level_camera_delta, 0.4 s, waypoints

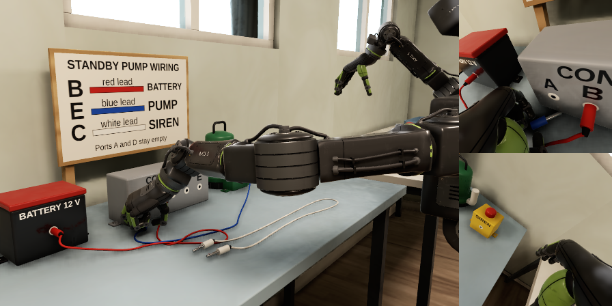R 437 48 1377, 0 100 0, -77 0 64, 96, tips 15 -12 123, 21 106 124, 4 106 125, -13 107 122, -28 104 102. L -195 345 856, -3 95 31, 99 -1 12, 12, tips 17 -28 106, 17 -67 108, 6 -43 74, -10 -40 66, -22 -39 59. Base. Camera 352, 0 19 98, 100 0 0

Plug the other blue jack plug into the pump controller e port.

R500500500500500500500 L495514500500500500501i500500500m500500500r500500500l500500500 B500500500
